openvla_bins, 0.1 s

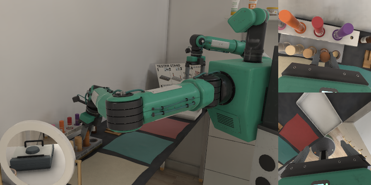R 327 -94 1547, -3 97 26, 83 -12 55, 110. L -237 188 1159, -34 86 39, 45 -21 87, 29. Base. Camera 567, 3 -97 -26

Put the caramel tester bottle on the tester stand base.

128 128 128 128 128 128 255 128 130 129 128 128 128 1 128 128 128
